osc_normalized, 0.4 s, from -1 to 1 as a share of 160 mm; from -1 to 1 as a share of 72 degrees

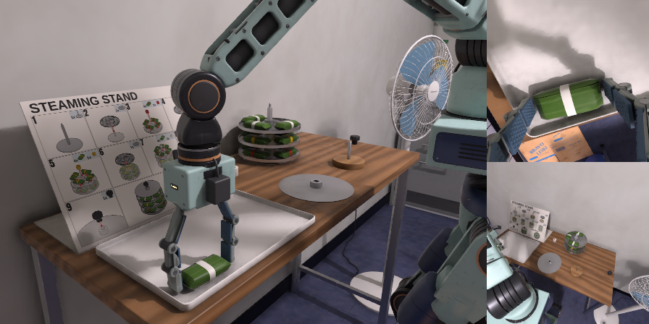R 361 510 25, 0 0 -100, -18 -98 0, 99. Base. Camera 11 917 379, 53 -79 -31, -83 -56 1

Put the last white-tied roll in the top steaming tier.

[0.000, 0.000, 0.000, 0.000, 0.000, 0.000, -0.24, 0.000, 0.000, 0.000]
